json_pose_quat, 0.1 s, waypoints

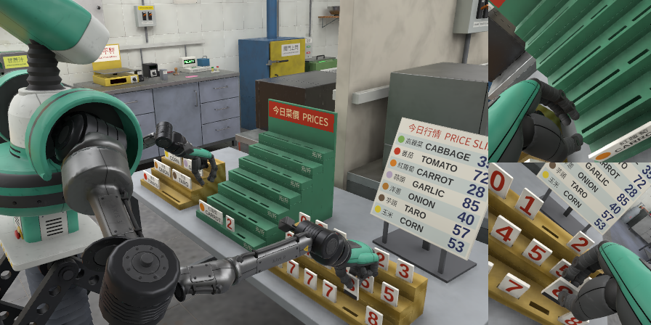R 450 -497 106, 21 0 -98, 98 -1 21, 2, tips 15 38 124, 24 55 125, 6 54 125, -10 40 63, -21 39 57. L 494 120 143, 13 1 -99, -99 2 -13, 18, tips 15 -30 124, 24 -63 125, 7 -63 125, -10 -40 64, -22 -40 58. Base. Camera -191 -930 662, 59 73 -35, 77 -64 -3
{"right": {"position": [0.450, -0.497, 0.106], "rotation": [0.072, 0.708, 0.698, 0.076], "gripper": 0.002, "thumb": [0.015, 0.038, 0.124], "index": [0.024, 0.055, 0.125], "middle": [0.006, 0.054, 0.125], "ring": [-0.010, 0.040, 0.063], "little": [-0.021, 0.039, 0.057]}, "left": {"position": [0.494, 0.120, 0.143], "rotation": [0.051, -0.700, 0.711, -0.044], "gripper": 0.018, "thumb": [0.015, -0.030, 0.124], "index": [0.024, -0.063, 0.125], "middle": [0.007, -0.063, 0.125], "ring": [-0.010, -0.040, 0.064], "little": [-0.022, -0.040, 0.058]}, "base": [0.000, 0.000, 0.000]}

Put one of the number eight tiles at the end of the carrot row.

{"right": {"position": [0.454, -0.461, 0.146], "rotation": [0.077, 0.707, 0.699, 0.075], "gripper": 0.000, "thumb": [0.016, 0.047, 0.120], "index": [0.023, 0.049, 0.123], "middle": [0.006, 0.049, 0.123], "ring": [-0.010, 0.040, 0.061], "little": [-0.020, 0.039, 0.055]}, "left": {"position": [0.510, 0.171, 0.153], "rotation": [0.050, -0.700, 0.711, -0.037], "gripper": 0.017, "index": [0.024, -0.062, 0.125], "ring": [-0.010, -0.040, 0.065]}, "base": [0.000, 0.001, 0.000]}
